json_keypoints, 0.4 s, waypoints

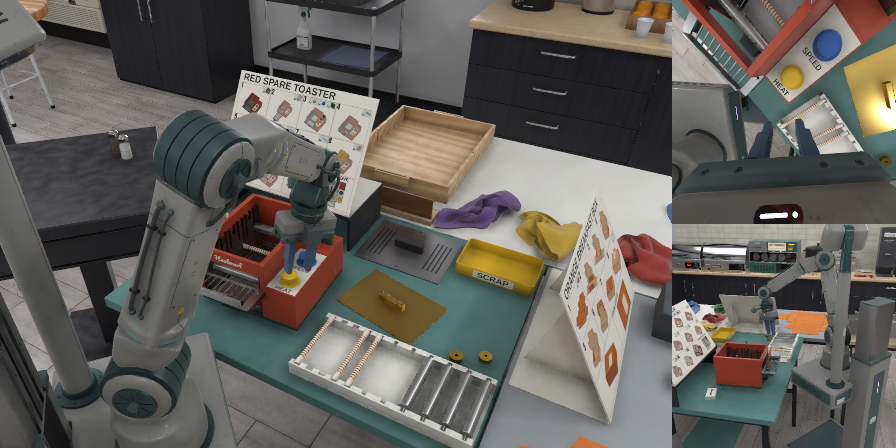R 364 201 201, -19 -2 -98, 97 11 -19, 32. Base. Camera 136 -634 913, 28 77 -58, 94 -35 0
{"arm": {"points": [387.3, 203.2, 318.5, 338.9, 197.7, 205.8, 389.3, 203.5, 195.7]}, "base": [0.0, 0.0, 0.000]}

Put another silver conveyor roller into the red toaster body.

{"arm": {"points": [433.2, 123.0, 286.0, 392.5, 131.1, 170.6, 442.7, 121.2, 163.7]}}
